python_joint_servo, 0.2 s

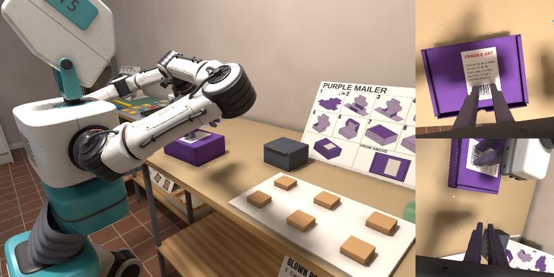R joints 126 47 -93 126 88 -86 -13, 459 -155 188, 59 3 -80, 80 4 60, 10. L joints 101 13 -81 84 96 -101 75, 470 15 100, 7 0 -100, 4 -100 0, 26. Torso joints 205. Base. Camera -133 -814 460, 60 72 -35, 74 -66 -8
right.servo_j([2.193, 0.813, -1.619, 2.190, 1.533, -1.502, -0.229])
right.gripper.move(0.010)
left.servo_j([1.761, 0.222, -1.411, 1.471, 1.674, -1.766, 1.304])
left.gripper.move(0.026)
torso.move(0.205)
base.move(0.000, 0.000, 0.000)

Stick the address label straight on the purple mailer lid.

right.servo_j([2.196, 0.895, -1.604, 2.157, 1.566, -1.522, -0.340])
left.servo_j([1.746, 0.237, -1.410, 1.538, 1.674, -1.759, 1.354])
